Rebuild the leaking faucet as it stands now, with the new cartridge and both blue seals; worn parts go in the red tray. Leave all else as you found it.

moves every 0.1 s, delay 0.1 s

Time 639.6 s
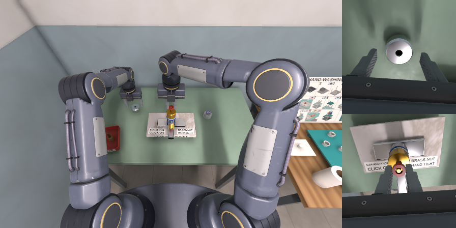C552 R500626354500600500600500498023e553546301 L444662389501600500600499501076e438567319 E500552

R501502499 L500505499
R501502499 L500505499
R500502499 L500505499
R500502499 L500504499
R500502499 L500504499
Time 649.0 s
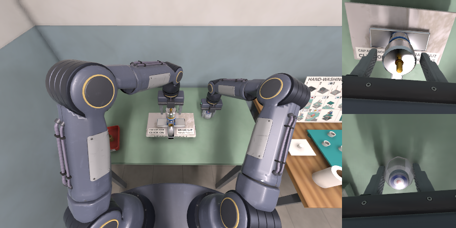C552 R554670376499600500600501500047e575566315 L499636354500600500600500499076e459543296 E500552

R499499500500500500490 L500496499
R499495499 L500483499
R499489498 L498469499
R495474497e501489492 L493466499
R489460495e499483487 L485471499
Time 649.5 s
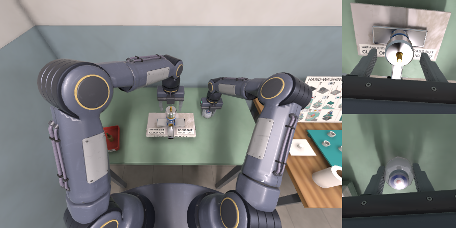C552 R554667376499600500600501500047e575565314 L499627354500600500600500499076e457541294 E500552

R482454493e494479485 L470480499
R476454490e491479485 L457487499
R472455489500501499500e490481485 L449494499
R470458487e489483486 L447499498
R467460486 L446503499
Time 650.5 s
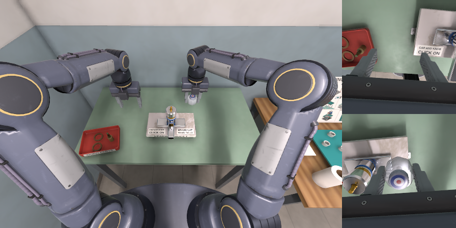C552 R520623363500600500600500499047e563545299 L448624354500600500600500499076e433536283 E500552

R455486482 L461512499
R457496482500501501500 L475510499
R466503485500501501500 L488505499
R477507489
R488506494
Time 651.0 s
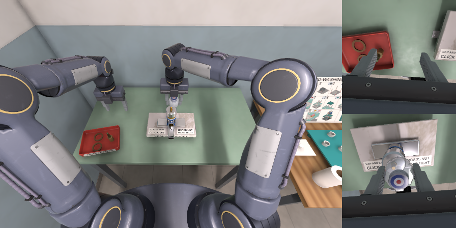C552 R501621355500600500600500498047e555544299 L436629354500600500600500499076e430537283 E500552

hold
L501499499
hold
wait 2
R502500499 L501499499
L502499499
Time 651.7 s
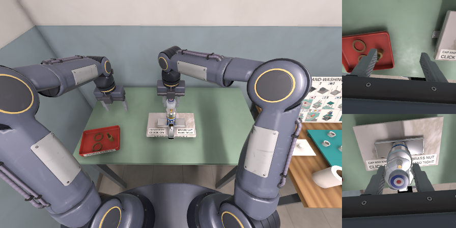C552 R500622355500600500600500498047e553545300 L436629354500600500600500499076e430537283 E500552

hold
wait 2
R501500499
R501502499
R501504499
R500505499
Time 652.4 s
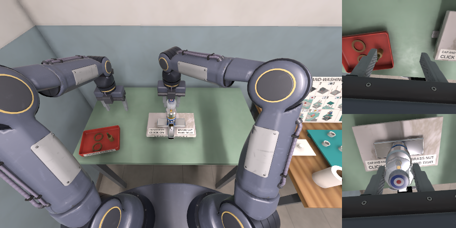C552 R500623355500600500600500498047e553545300 L436629354500600500600500499076e430537283 E500552

R500505499
R500505499
R501505499
R501505499
R501503499
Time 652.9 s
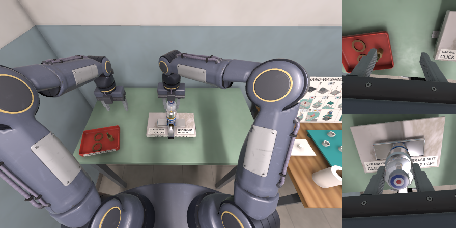C552 R500626355500600500600500498047e553545301 L436629354500600500600500499076e430537283 E500552

hold
hold
R501502499
R501505499
R501506499
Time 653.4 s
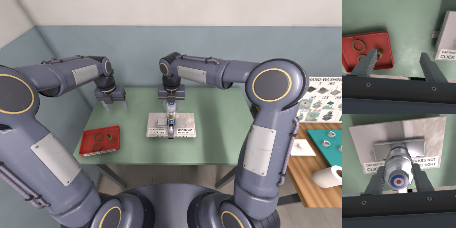C552 R500627355500600500600500498047e553546301 L436629354500600500600500499076e430537283 E500552

R501508499
R501511499
R501513499
R501513499
R501514499
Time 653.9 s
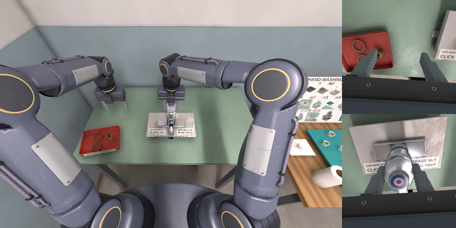C552 R500628355499600500600501498047e553546302 L436629355500600500600500499076e430537284 E500552

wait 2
R501510499
R501505499
R501501499
R501498499
R501497499
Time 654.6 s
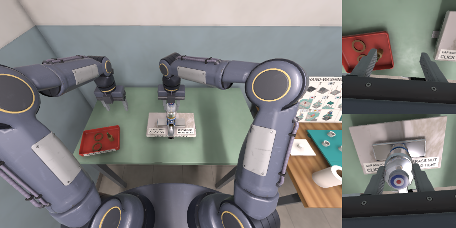C552 R500627355499600500600501498047e553546301 L436629355500600500600500499076e430537283 E500552

R501496499
hold
hold
R501499499
hold
R501499499500500500500
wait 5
R501499499500500500529
hold
hold
hold
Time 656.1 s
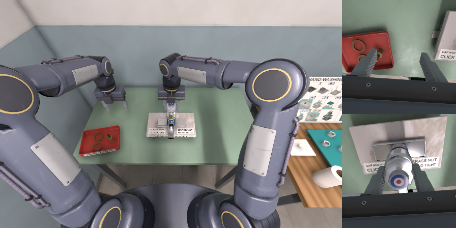C552 R500628354499600500600501498047e553545301 L436629354500600500600500499076e430537283 E500552

hold
R500500499
R500498499
R500490499
R501480499
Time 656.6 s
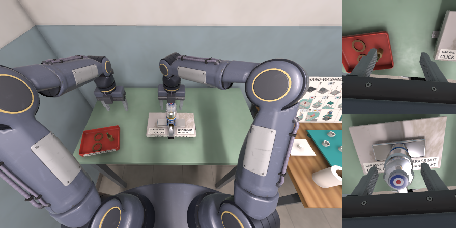C552 R500627355499600500600501498076e553545300 L436629354500600500600500499076e430537283 E500552

R501472499
R502470497500500499500
R509477493
R517485488
R528489480
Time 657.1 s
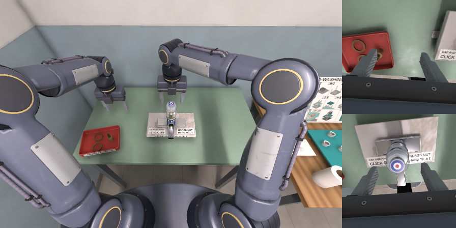C552 R501615353500600500600500498076e554543297 L436629354500600500600500499076e430537283 E500552

R536490475
R539491473
R539492472
R539492472
R536492475
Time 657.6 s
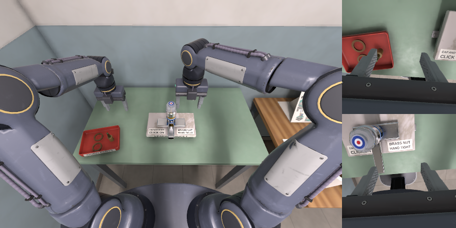C552 R522609340500600500600500498076e570535276 L436629354500600500600500499076e430537283 E500552

R528494480
R519496486
R509497493
hold
hold
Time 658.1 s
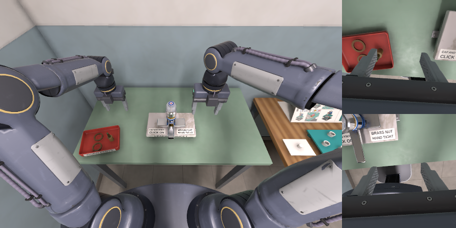C552 R532607332500600500600500498076e574533267 L436628355500600500600500499076e429537283 E500552

hold
hold
hold
hold
hold
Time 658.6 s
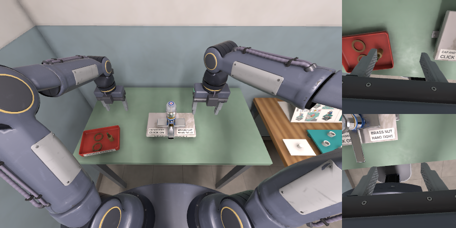C552 R532607332500600500600500498076e574533268 L436629355500600500600500499076e430537283 E500552

hold
hold
hold
hold
hold
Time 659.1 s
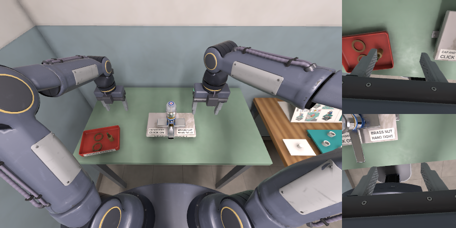C552 R532607332500600500600500498076e574533268 L436629355500600500600500499076e430537283 E500552

done
